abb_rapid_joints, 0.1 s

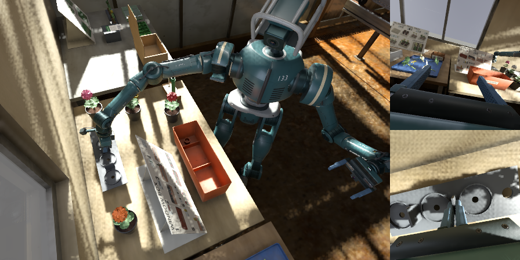R joints 85 61 -112 42 -78 60 28, 508 -646 68, 15 -16 -98, -73 -68 0, 6. L joints -1 35 39 107 -69 78 -52, 426 367 278, 64 -77 -7, -77 -64 2, 110. Torso joints 410. Base. Camera 949 -80 1045, -58 -15 -80, -32 95 5
T_ROB_R: MoveAbsJ [84.9,60.6,-111.7,41.5,-77.6,59.6,28.2], vmax, fine, tool0;
T_ROB_R: g_MoveTo 5.6;
T_ROB_L: MoveAbsJ [-1.2,34.7,38.5,107.1,-69.3,78.4,-52.3], vmax, fine, tool0;
T_ROB_L: g_MoveTo 110.0;
Set_torso [409.9];
Set_base [0.0,0.0,0.0];

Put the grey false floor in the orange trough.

T_ROB_R: MoveAbsJ [92.9,63.5,-112.1,48.4,-82.4,65.4,32.4], vmax, fine, tool0;
T_ROB_R: g_MoveTo 0.4;
Set_base [-0.1,0.0,0.0];
